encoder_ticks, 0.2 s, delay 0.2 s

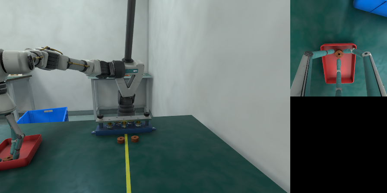R joints 132 54 -119 60 106 -87 127, 722 -584 27, 0 0 -100, -56 -83 0, 35, tips 0 -24 199, 21 12 200, -20 12 200. Torso joints 118. Base. Camera 1295 -349 329, -90 37 -24, 38 93 0
3555,2660,690,2729,3259,1055,3490,35,0,-24,199,21,12,200,-20,12,200,118,0,0,2048

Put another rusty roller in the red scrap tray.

3602,2656,687,2786,3266,1025,3465,38,0,-25,199,22,13,200,-22,13,200,119,0,0,2048
